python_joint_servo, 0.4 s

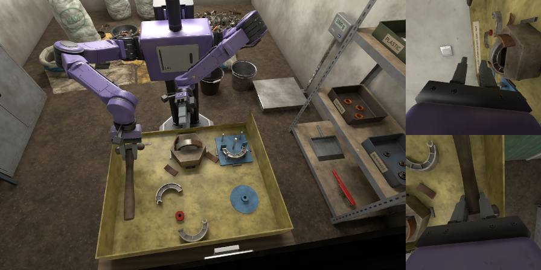R joints 121 37 64 88 -59 -92 -111, 620 -212 114, 35 -15 -92, 8 -98 19, 29. L joints 133 11 54 126 -1 98 -5, 525 1 153, 99 -9 -12, -9 28 -96, 30. Torso joints 648. Base. Camera 991 15 756, -56 7 -83, 12 99 0
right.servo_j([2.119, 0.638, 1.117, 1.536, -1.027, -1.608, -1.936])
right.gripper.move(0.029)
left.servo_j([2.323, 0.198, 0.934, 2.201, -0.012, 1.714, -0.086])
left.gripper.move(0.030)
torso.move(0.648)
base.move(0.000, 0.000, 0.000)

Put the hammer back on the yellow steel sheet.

right.servo_j([2.002, 0.603, 1.053, 1.470, -1.103, -1.495, -1.932])
right.gripper.move(0.001)
left.servo_j([2.249, 0.061, 0.931, 2.167, -0.061, 1.968, 0.083])
torso.move(0.649)
